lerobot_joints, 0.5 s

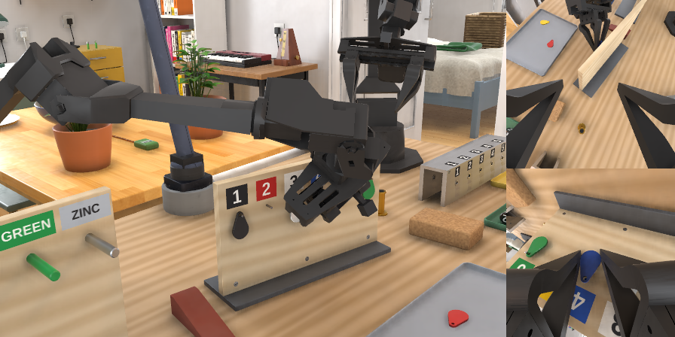R joints 44 48 49 43 91 -140, 353 6 101, -54 43 -72, -11 -89 -44, 23. L joints 45 -16 118 21 41 154, 303 157 216, 26 -60 -76, -88 -47 7, 66. Camera 847 -529 402, -74 60 -32, 64 77 -3
{"right_j1.pos": 44.0, "right_j2.pos": 48.1, "right_j3.pos": 48.7, "right_j4.pos": 43.1, "right_j5.pos": 90.6, "right_j6.pos": -140.2, "right_grip.pos": 34, "left_j1.pos": 45.2, "left_j2.pos": -15.6, "left_j3.pos": 117.6, "left_j4.pos": 20.9, "left_j5.pos": 41.4, "left_j6.pos": 153.5, "left_grip.pos": 100}

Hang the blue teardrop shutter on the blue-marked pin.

{"right_j1.pos": 44.3, "right_j2.pos": 47.2, "right_j3.pos": 50.7, "right_j4.pos": 43.6, "right_j5.pos": 89.4, "right_j6.pos": -141.1, "right_grip.pos": 19, "left_j1.pos": 45.2, "left_j2.pos": -15.6, "left_j3.pos": 117.6, "left_j4.pos": 20.9, "left_j5.pos": 41.4, "left_j6.pos": 153.5, "left_grip.pos": 100}
